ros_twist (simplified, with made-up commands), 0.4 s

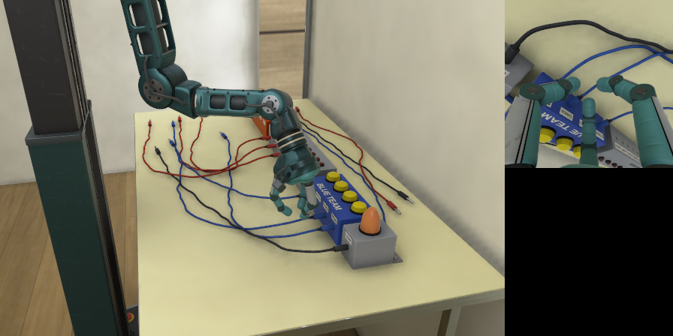R 380 -210 865, 8 7 -99, -34 94 4, 25, tips 0 -22 153, 18 10 152, -18 10 152. Base. Camera 90 -1057 1417, 19 87 -45, 98 -22 -1

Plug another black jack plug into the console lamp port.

twist: {linear: {x: -0.104, y: 0.256, z: 0.017}, angular: {x: -0.02, y: 0.21, z: 0.50}}
gripper: {position: 0.026}
thumb: {thumb_x: 0.000, thumb_y: 0.000, thumb_z: 0.000}
index: {index_x: 0.000, index_y: 0.000, index_z: 0.000}
middle: {middle_x: 0.000, middle_y: 0.000, middle_z: 0.000}
cmd_vel: {linear: {x: 0.000, y: 0.000}, angular: {z: 0.000}}
